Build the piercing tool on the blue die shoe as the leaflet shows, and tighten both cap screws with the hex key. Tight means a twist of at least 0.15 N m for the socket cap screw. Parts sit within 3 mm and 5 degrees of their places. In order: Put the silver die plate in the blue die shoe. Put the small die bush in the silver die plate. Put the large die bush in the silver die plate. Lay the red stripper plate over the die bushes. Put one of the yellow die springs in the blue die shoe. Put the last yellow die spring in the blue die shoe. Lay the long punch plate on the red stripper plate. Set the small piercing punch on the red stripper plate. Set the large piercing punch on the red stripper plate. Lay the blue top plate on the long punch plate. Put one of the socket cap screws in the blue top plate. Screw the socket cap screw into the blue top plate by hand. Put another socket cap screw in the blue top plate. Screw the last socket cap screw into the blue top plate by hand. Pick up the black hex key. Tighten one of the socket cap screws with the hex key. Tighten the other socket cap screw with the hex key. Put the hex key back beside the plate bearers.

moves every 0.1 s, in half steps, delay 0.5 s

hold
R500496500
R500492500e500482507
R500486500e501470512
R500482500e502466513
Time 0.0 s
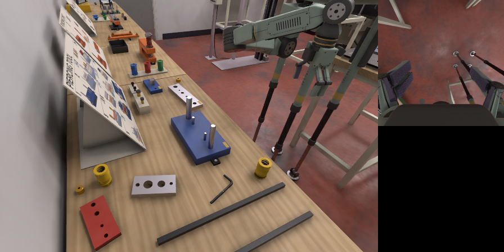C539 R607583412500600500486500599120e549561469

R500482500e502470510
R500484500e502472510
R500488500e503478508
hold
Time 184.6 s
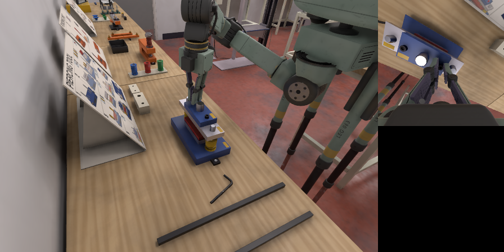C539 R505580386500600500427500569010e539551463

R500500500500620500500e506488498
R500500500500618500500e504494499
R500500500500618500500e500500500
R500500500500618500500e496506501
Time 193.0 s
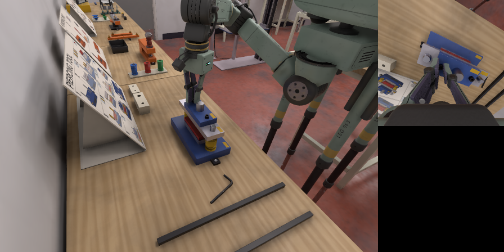C539 R506580385501600500560500420009e546539463

R498502501500618500500e500500500
R498502501501618502500e500500500
R498502501501618502500e497504500
R498502501500616500500e503498500
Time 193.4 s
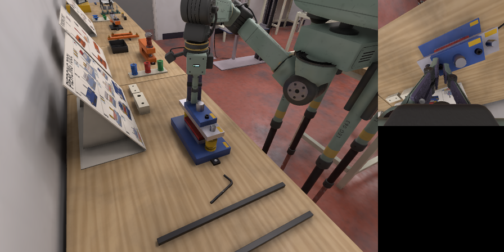C539 R505580385501600500481500402009e546539463

R498502501500616500500e506492501
R498502501500610500500e507488500
R498502501500570500500
hold
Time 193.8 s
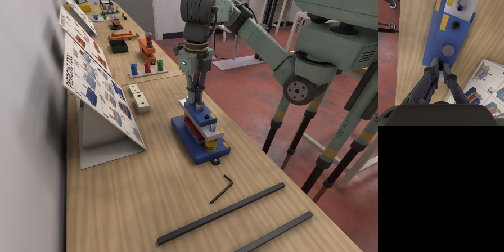C539 R505580385500600500414500449009e546539463

R500502500
hold
R500502500500500500506
hold
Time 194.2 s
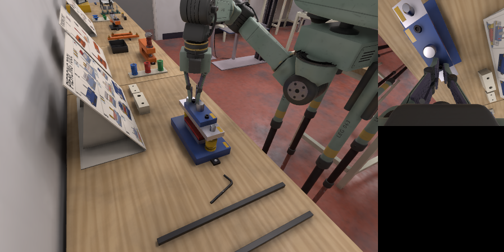C539 R505580385501600500402501517009e547537463

R500504500501490502500
R502504499501452502500
R502500499500410500500e471548504
R500500500500386500500
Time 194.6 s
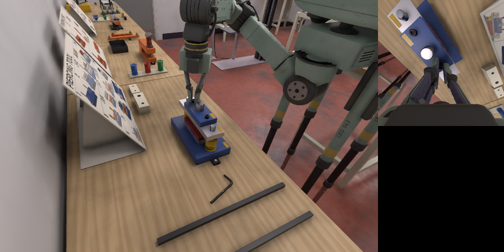C539 R505580385501600500402501520009e548536463

R500500500500384500500
R500500497500384500500e482526495
R502500499502382499500e490512497
R502500499503384500500e499498498
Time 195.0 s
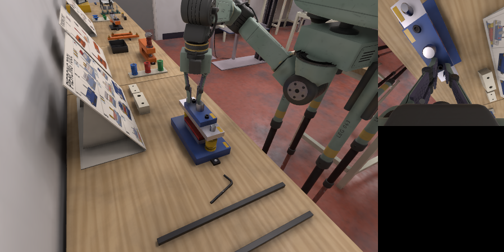C539 R505580385500600500401500488015e545541464

R502500499500384500500e506490501
R500500500500382500500e503496500
R500500500500382500500e500500500
R500500500500382500500e500500500
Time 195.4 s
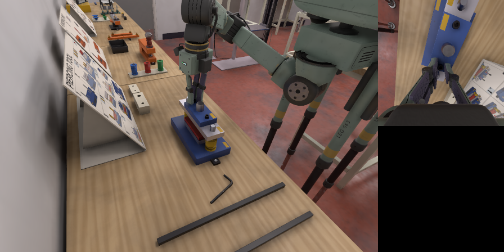C539 R505581385500600500442500418015e541548463

R501500502500382500500e498504501
R501500502500384500500e501500502
R500500500500382500500e499502498
R500500500500382500500e500500500
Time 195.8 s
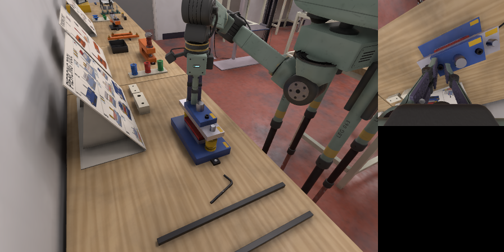C539 R505581385500600500521500402015e541547463

R500500500500384500500e500500500
R501500502501382502500e497504500
R501500502501384502500e500502500
R500500500502384499500e499500498
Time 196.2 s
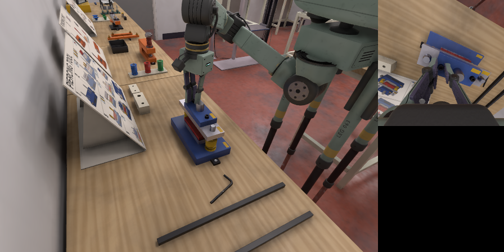C539 R506581385500600500587500450015e541548464

R498500501502382499500e500500500
R500500500500382500500e506492501
R500500500500384500500e504496502
R500500500500382500500e500500500
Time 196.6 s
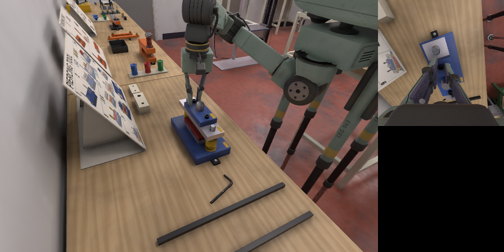C539 R506580385500600500595500530015e541548464

R498500501500384500500e500500500
R498500501502384499500e497502500
R500500500502384499500e499498498
R499500498500384500500e493510497
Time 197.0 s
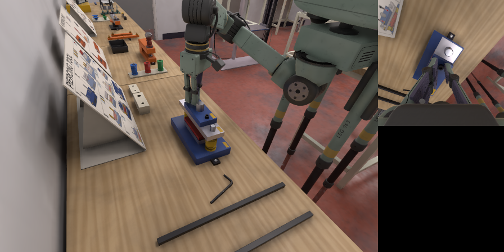C539 R506580386500600500541500591015e541547464

R499500498500390500492
R500500500500428500500
hold
R500500500501496502500
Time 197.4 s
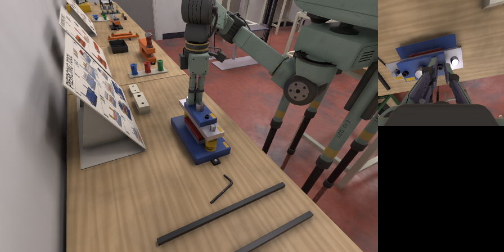C539 R505580386500600500461500592015e541548463

hold
R500500500500500500495
R500500500500508500500
R500500500500546500500
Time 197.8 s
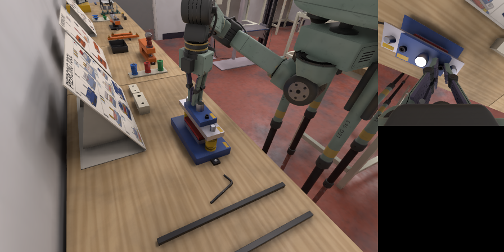C539 R505580386500600500420500560011e538552463

R500502500500588500500e526458506
R500502500500612500500
R500502500500618500500
R500502500498616501500
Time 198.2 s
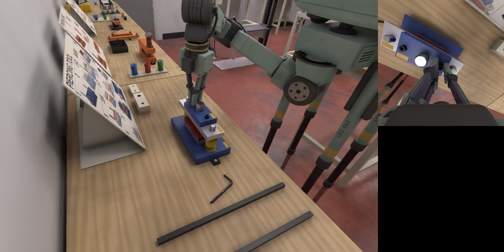C539 R505580386500600500421500561010e538552463

R500502500498616501500e518474502
R500502500500614500500e501500502
R500502500500614500500e498502501
R500502500500618500500e501498502
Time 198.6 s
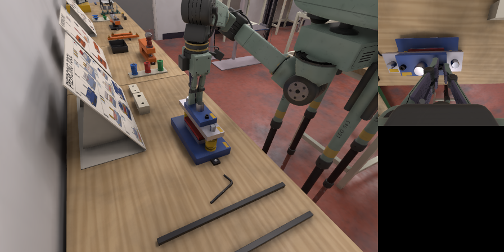C539 R505580386500600500480500598010e544543464

R500502500500618500500e503496500
R500502500500616500500e500500500
R500502500500616500500e500502500
R499502498500618500500e497502500
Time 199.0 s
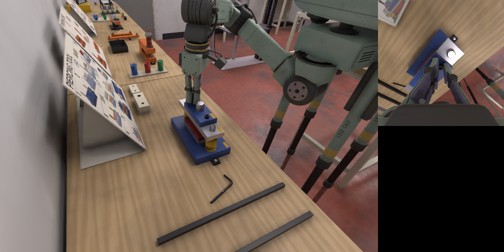C539 R506580386500600500558500581010e546540464

R499502498500616500500e500500500
R500502500500616500500e498502501
R500502500501616502500e498504501
R500502500500616500500e500502500
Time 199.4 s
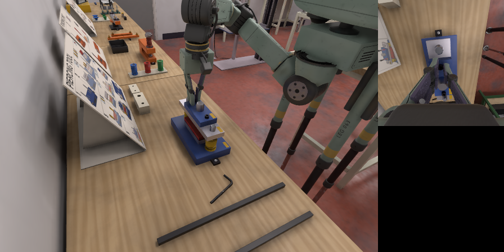C539 R506581385500600500600500510010e546539464

R498502501500616500500e500502500
R498502501500616500500e500500500
R498502501500616500500e498502501
R498502501500616500500e498502501
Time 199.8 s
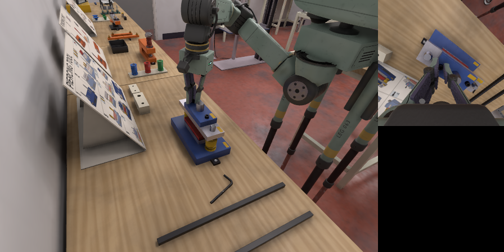C539 R506581385500600500574500433010e546539463

R498502501500618500500e498502501
R498502501500618500500e500500500
R498502501500616500500e500502500
R498502501500618500500e501502502
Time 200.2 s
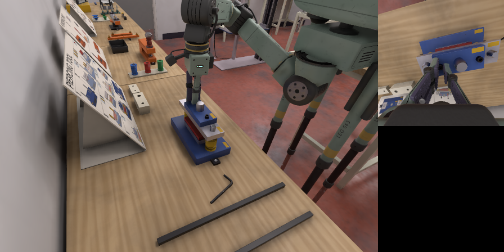C539 R505581385500600500501500400010e546539463

R500502500500614500500e506494501
R501502502500616500500e504498502
R501502502500610500500e508490501
R500502500500570500500
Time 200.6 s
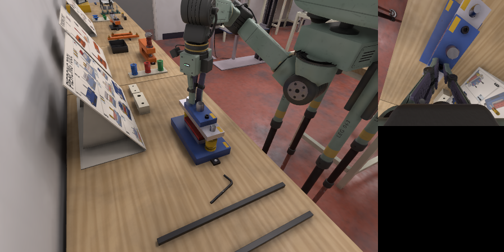C539 R505581385500600500426500433010e546539463

R500502500500526500500
hold
hold
R500500500498500501510
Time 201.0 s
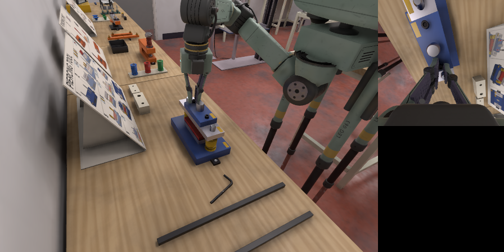C539 R505581385500600500400500508010e547538463

R500500500498492501505
R500500500500452500500
R502502499500410500500e470546502
R500500497501388502500
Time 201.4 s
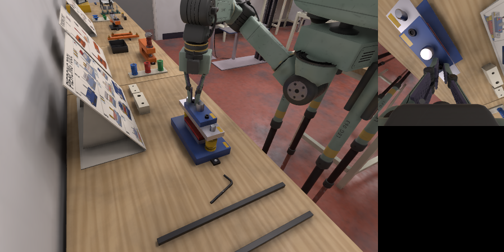C539 R505581386500600500402500520010e548537463

R502500499501384502500
R502500499501382502500e482526495
R500500500502382499500e490514497
R500500500502384499500e496502498
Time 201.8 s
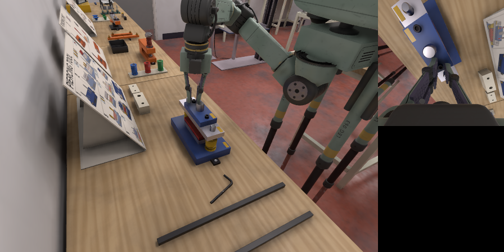C539 R505581386500600500401500488015e545541464

R500500500500382500500e500500500
R502500499501384502500e500500500
R502500499501382502500e502498499
R502500499500384500500e506492501
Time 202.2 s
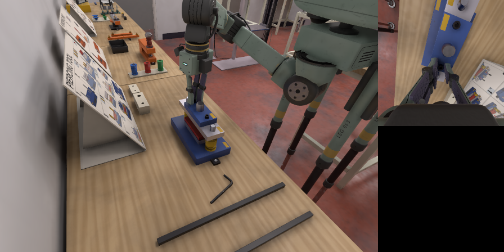C539 R505581385500600500442500419015e541548464

R501500502500380500500e501500502
R501500502500382500500e501498502
R500500500500380500500e497504500
R500500500500382500500e500500500
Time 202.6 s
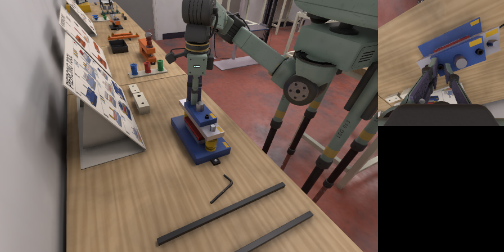C539 R506581385499600500521500402015e541548463

R498500501501382502500e502498499
R500500503501382502500e500502500
R501500502500382500500e500500500
R500500500502382499500e497504500
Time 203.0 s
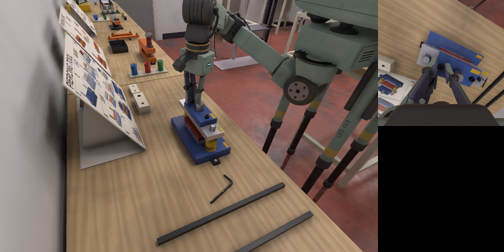C539 R506581385500600500587500451015e541548464

R498500501503382500500e499500498
R498500501500382500500e500500500
R500500500500384500500e503496500
R500500500500382500500e503496500
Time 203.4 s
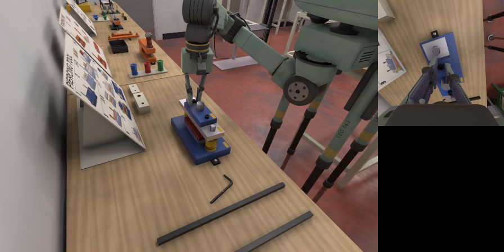C539 R506581386500600499595500532015e541548464

R500500500501384502500e503496500
R498500501501384502500e497502500
R500500500500390500492e502496499
R499500498500428500500e504490499
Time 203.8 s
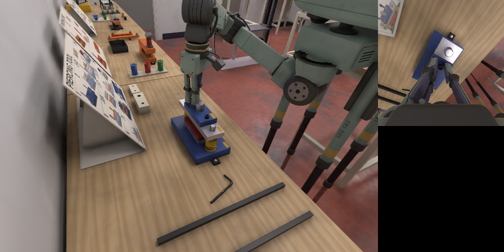C539 R505581386500600500539500592015e541548464

hold
R500500500500496500500
hold
R500500500500500500495
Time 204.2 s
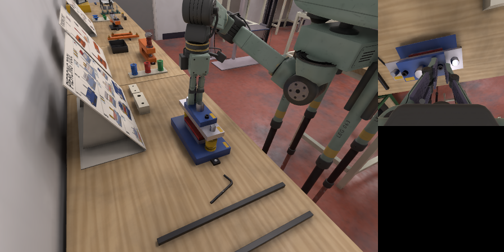C539 R505581386500600500460500592014e541548464

R500500500500508500500
R500500500500548500500
R500500500500590500500e527456500
R500500500500614500500
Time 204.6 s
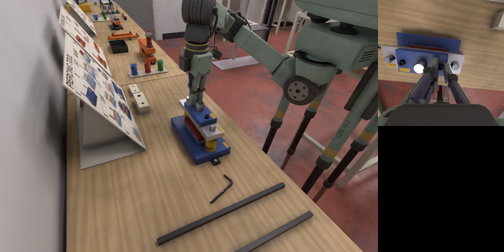C539 R505581386500600500448500586011e542547464

R500500500500616500500e518472497
R500500500500618500500e499500498
R500500500499618498500e497502500
R500500500499616498500e500498500
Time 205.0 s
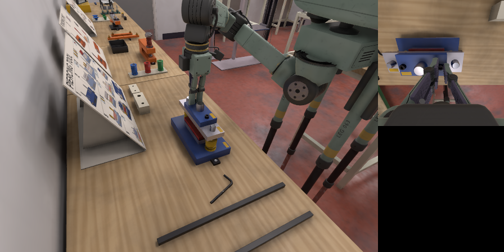C539 R505581386500600499478500598010e544543464

R500500500500618500500e497504500
R500500500500618500500e500500500
R500500500500620500500e502498499
R500500500500616500500e497504500
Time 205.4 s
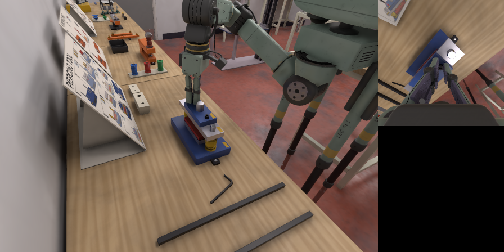C539 R506581386500600500557500582010e546539464

R500500500500618500500e500500500
R500500500498618501500e501498502
R500500500498620501500e498504501
R500500500498618501500e500500500
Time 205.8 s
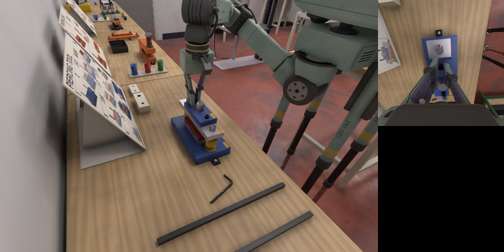C539 R506581385500600500599500512010e546539464

R500500500499618498500e502498499
R500500500499618498500e497504500
R500500500500616500500e500500500
R500500500500616500500e501498502
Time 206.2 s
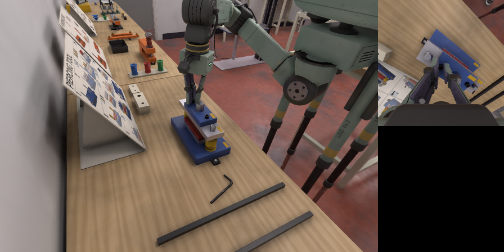C539 R506581385500600500576500435010e546540464

R500500500498618501500e497506502
R498500501498616501500e501502502
R498500501500616500500e503498500
R498500501499620498500e503498500
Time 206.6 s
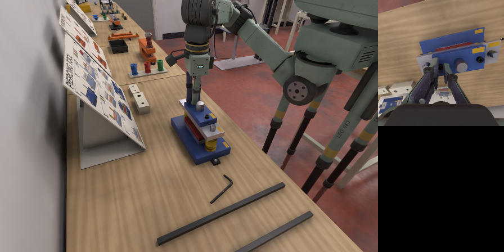C539 R505581385500600500502500400010e546539463

R500500500498620501500e506492501
R500500500498616501500e504496502
R500500500500610500500e507488500
R500500500500568500500
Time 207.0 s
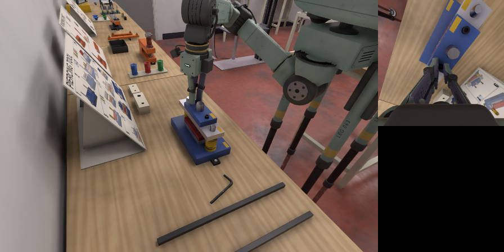C539 R505581385500600500428500431010e546539463

R500500500500528500500
hold
hold
R500500500500498500511
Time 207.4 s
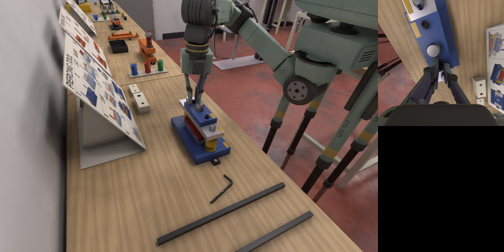C539 R505581385500600500400500507010e547538464

hold
R500500500500500500500
hold
hold
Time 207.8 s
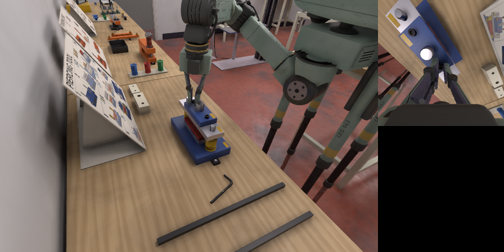C539 R505581386500600500402500520010e548537463

R500492500e494508499
R500484500e492512499
R499472498500496500500e494502495
R500462497500492500500e497492492
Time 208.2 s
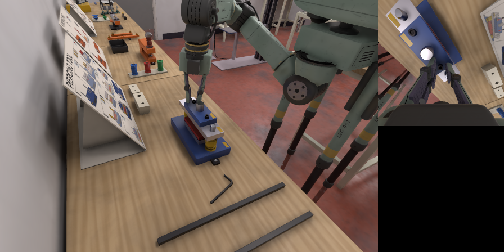C539 R505581385500600500402500519021e548537463

R504460492501480504500
R505466487500464507500
R507478478500444510500
R509488474499430513500
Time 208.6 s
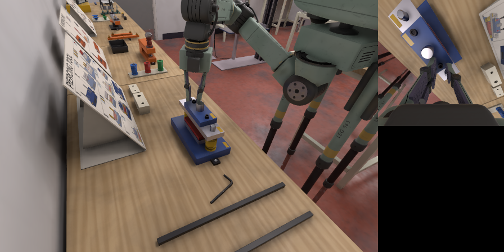C539 R505578385500600500402500518021e547538463

R511494470502422516500
R511496470503422518500e474532494
R510498469505420518500
R511498470505420518500
